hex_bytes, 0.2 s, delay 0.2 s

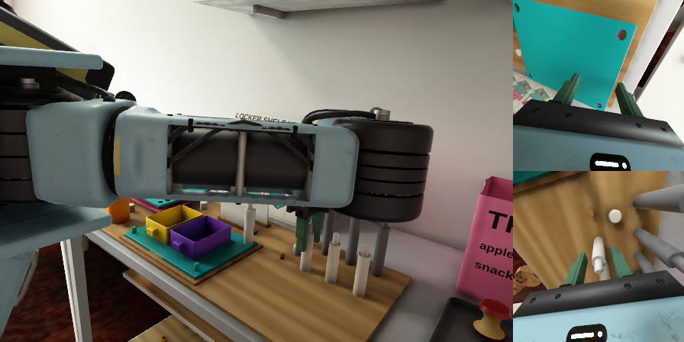R 123 338 637, 1 100 -1, 64 0 77, 43. L -366 331 1087, 28 94 -21, -72 35 60, 66. Base. Camera 417, 1 29 96, 100 -5 0

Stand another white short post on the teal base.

800800800800800800E3F80080080080080080066C800800800
